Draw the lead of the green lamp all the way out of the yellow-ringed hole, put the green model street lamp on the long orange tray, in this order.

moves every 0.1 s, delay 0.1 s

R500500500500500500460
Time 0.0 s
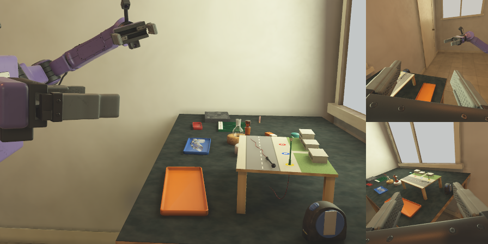C511 R472517380579507561561501420094e360562341 L468489527531507405408529472094e378523594

R504500504499501501460
R511501511498501503460
R520502520497502506475
R527504527496503508500
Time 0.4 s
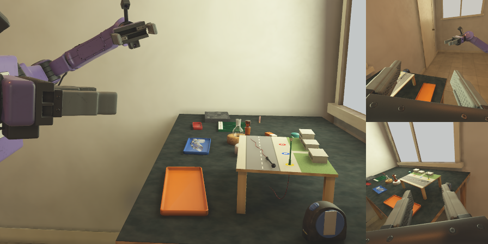C511 R474517383580510560560501420040e362560340 L468489526531507405408529472094e378523594

R534505533495505510500
R538506537494506511500
R542506540494506512500
R543507542494506512500
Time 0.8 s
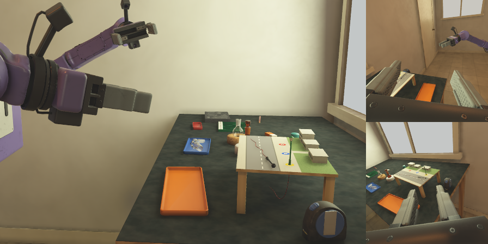C511 R487519394581524554555504417036e373545329 L468489526531507405408529472094e378523594

R544507542493506512500
R543508542493506512500
R543508542493506512500
R543509541493507513500
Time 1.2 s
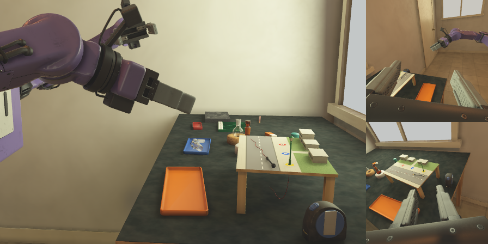C511 R503522409579540547549505413036e397520327 L468489526531507405408529472094e378523594

R543510541493507513500
R544510540493506512500
R544512540493506512500
R544513539493506512500
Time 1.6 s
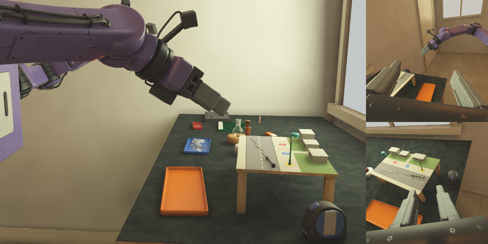C511 R518525424574556537542504409036e419498339 L468490527531507405408529472094e378523594

R543515538494506512500
R543517537494506512500
R541519534494506512500
R539522530494505511500
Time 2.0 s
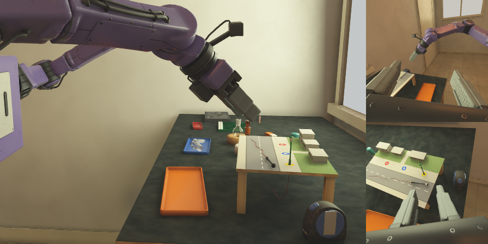C511 R534531437566570526534503406036e437490360 L468489527531507405408529472094e378523594

R532523524495505509500
R526523517496504508500
R517516509497503505500
R509509503
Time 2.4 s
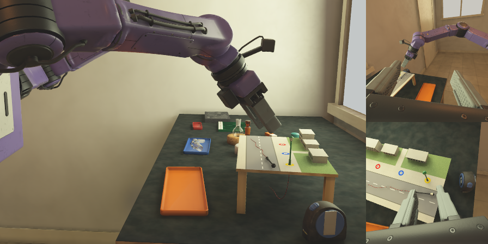C511 R546539446559579518529501404036e448492381 L468490527531507405408529472094e378523594

hold
hold
hold
R501502500
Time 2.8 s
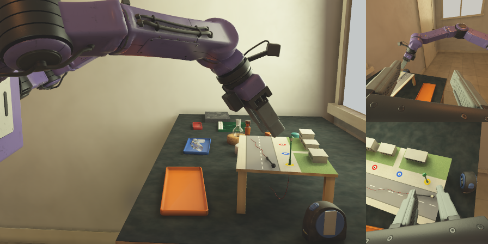C511 R547541446558580517528500404036e450494384 L468489526531507405408529472094e378523594

R507511503
R514521505
R518526506
R517525505
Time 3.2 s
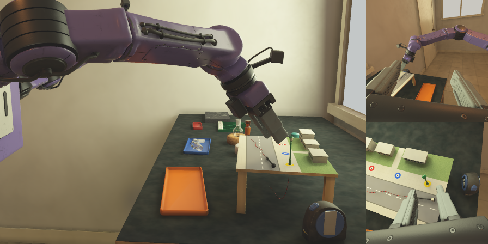C511 R550545447558580517528500404036e451496386 L468489526531507405408529472094e378523594

R514520504
R511516503
R509512503
R507509502
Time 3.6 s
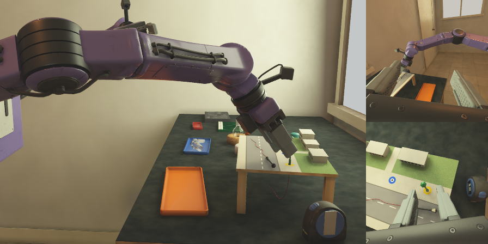C511 R555553449558580517528500404036e454503392 L468489527531507405408529472094e378523594

R504505502
hold
hold
hold
R500500500500500500464
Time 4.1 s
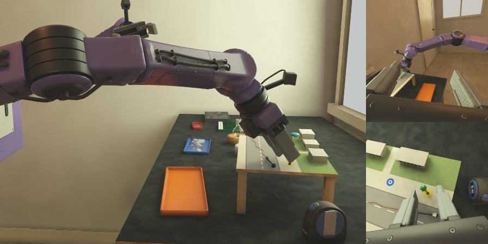C511 R556555449558580517528500404036e455505394 L468489527531507405408529472094e378523594

R500500500
hold
hold
hold
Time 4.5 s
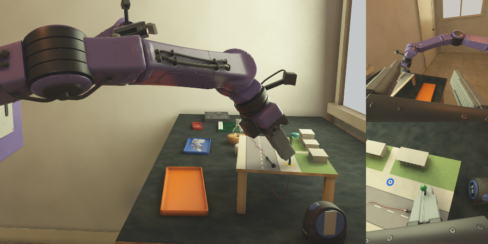C511 R556555449558580517528500404002e455505394 L468490527531507405408529472094e378523594

hold
R500491499
R500482499
R499469499
R496461499
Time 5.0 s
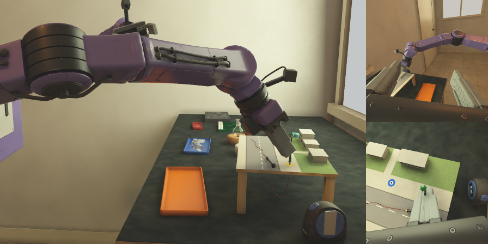C511 R557551449558580517528500404001e454503394 L468490527531507405408529472094e378523594

R494451499
R492446498
R490443498
R489442497
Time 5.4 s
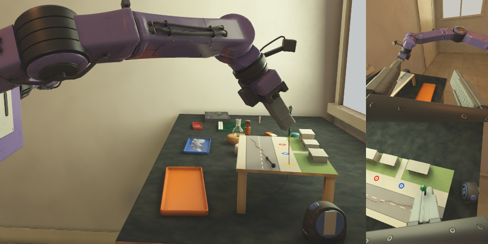C511 R555536449558580517528500404001e452497394 L468490527531507405408529472094e378523594

R487442496
R486443496
R485446496
R485450496
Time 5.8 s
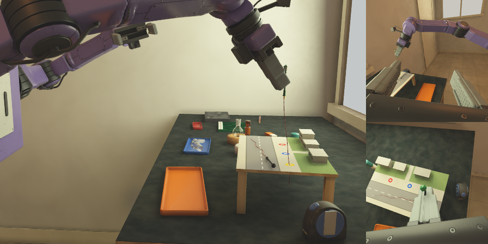C511 R550515447558580517528500404001e448489395 L468490527531507405408529472094e378523594

R487457495
R489466496
R493480498
R497491499
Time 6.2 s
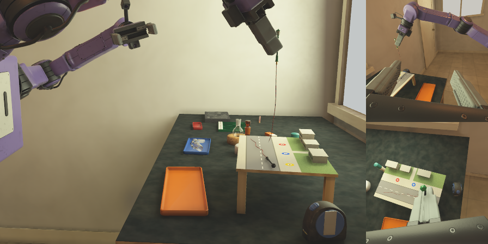C511 R545499446558580517528500404001e445483397 L468489527531507405408529472094e378523594

hold
hold
hold
hold
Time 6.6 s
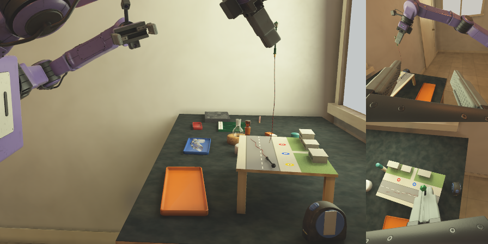C511 R545497446558580517528500404001e444482398 L468490527531507405408529472094e378523594

hold
R493500503502502502500
R486500507504504505500
R477499511506507507500
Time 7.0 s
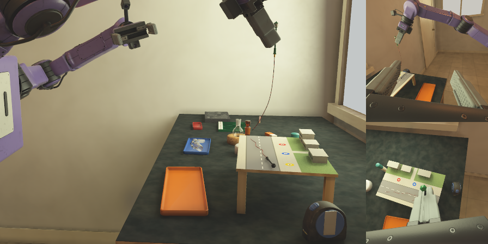C511 R544497446558580517528501404001e444482397 L468490527531507405408529472094e378523594

R471500514507509509500
R464501517509510510500
R460501519511512512500
R458502519512512512500
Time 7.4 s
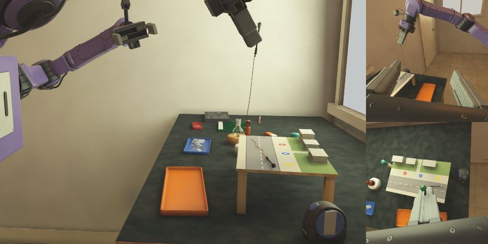C511 R533497452550584519515513402001e441478393 L468490527531507405408529472094e378523594

R457503520513513512500
R457506520513512512500
R458508520513512512500
R459511520513512513500
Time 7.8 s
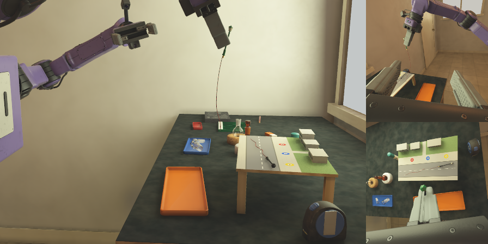C511 R520498458543587525499528404001e439476389 L468489527531507405408529472094e378523594

R461514519514512513500
R464519517513512514500
R468525515513511514500
R473532513512511515500
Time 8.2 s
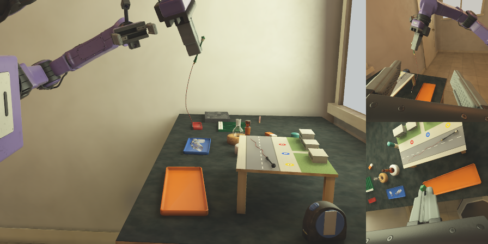C511 R505503465534588534479542412001e438476382 L468489527531507405408529472094e378523594

R478536511511511515500
R484538508510511515500
R488537506509510514500e507515489
R492533504507509512500e506514491
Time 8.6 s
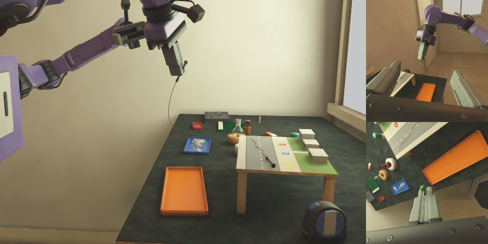C511 R497515469523588542459548422001e440482376 L468489527531507405408529472094e378523594

R495528502506508509500
R497517501503505506500
R499508500
hold
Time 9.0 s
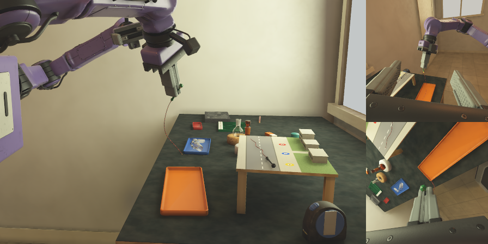C511 R495525470517587547446548431001e442486373 L468490527531507405408529472094e378523594

hold
hold
hold
R500501500501500500500
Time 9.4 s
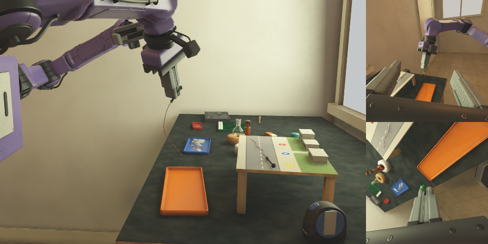C511 R495526470516587546445547431001e442487374 L468489527531507405408529472094e378523594

R500509501502503503500
R500518501503506507500
R500528501505509511500
R501533500506511513500
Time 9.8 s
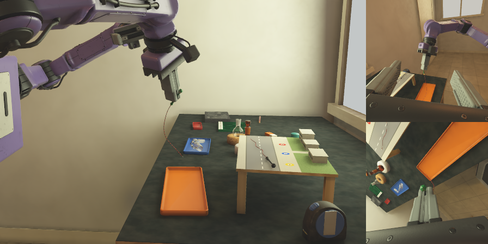C511 R495528471515587548441547434001e443488373 L468489527531507405408529472094e378523594

R501538497507512514500
R502539493507513515500
R503539487507513515500
R504537483507514516500
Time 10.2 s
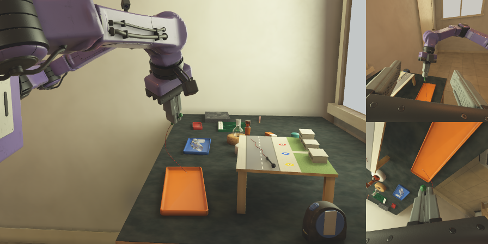C511 R495541470508585553425540447001e445496370 L468490527531507405408529472094e378523594

R505536480507514516500
R506535479508514516500
R506536479508513516500
R505536480507513516500
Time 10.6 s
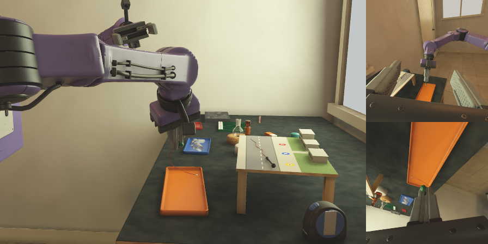C511 R497555463501580560411528465001e446505364 L468489527531507405408529472094e378523594

R505538482507513516500
R504538485507514515500
R503538489507513514500
R503535492506511513500
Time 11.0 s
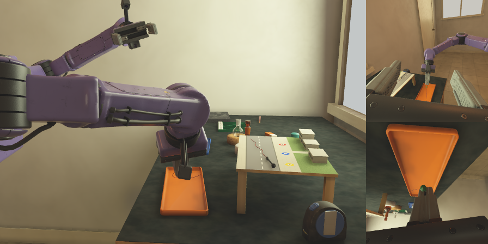C511 R499568457496574567402511482001e445515359 L468489527531507405408529472094e378523594

R502529495504507509500
R501522498
R500513499
hold
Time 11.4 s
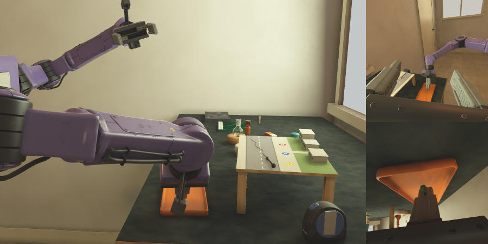C511 R499579455495569572400500493001e445522357 L468490526531507405408529472094e378523594

hold
hold
R500500500500500500521
hold
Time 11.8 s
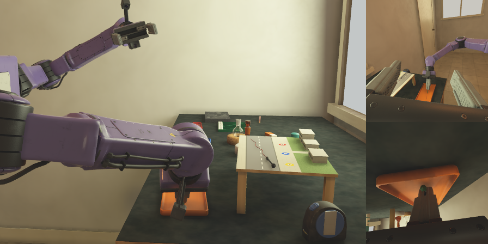C511 R499581455495569572400500493001e445522357 L468489526531507405408529472094e378523594

hold
hold
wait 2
R499488500497500500518
R498476499495500499500
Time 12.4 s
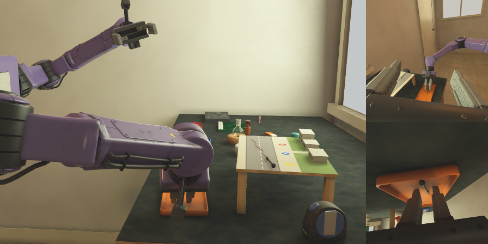C511 R499581455495569572400500493022e445522357 L468489527531507405408529472094e378523594

R495463498492500499500
R491458496490500499500
R486454494489500499500
R483455492489500499500
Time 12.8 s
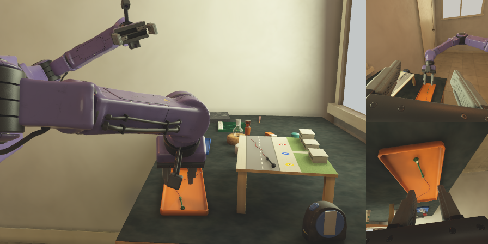C511 R497568454496576564400500493040e444514357 L468489527531507405408529472094e378523594

R482461491490500500500
R483469492492500500500
R488482495
hold
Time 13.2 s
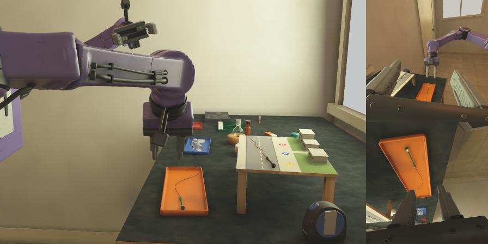C511 R491554451497583555400500493040e440503356 L468489527531507405408529472094e378523594

hold
hold
hold
hold
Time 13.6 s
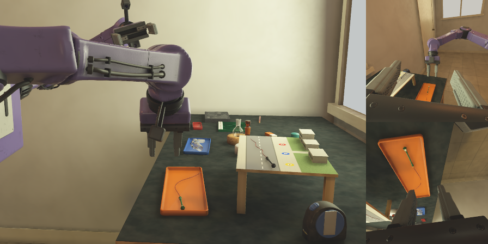C511 R490553451496584555400500493040e439502356 L468490526531507405408529472094e378523594

hold
hold
hold
hold
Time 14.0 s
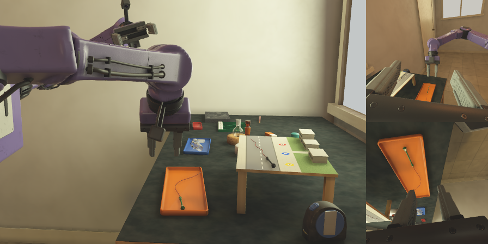C511 R490553451496584555400500493040e439502356 L468489527531507405408529472094e378523594

hold
hold
hold
hold
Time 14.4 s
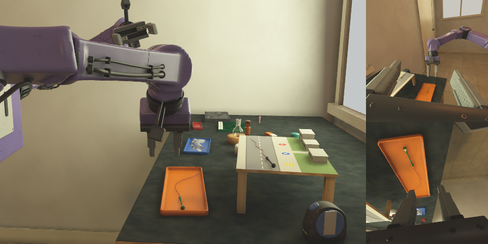C511 R490553451496584555400500493040e439502356 L468489527531507405408529472094e378523594

done
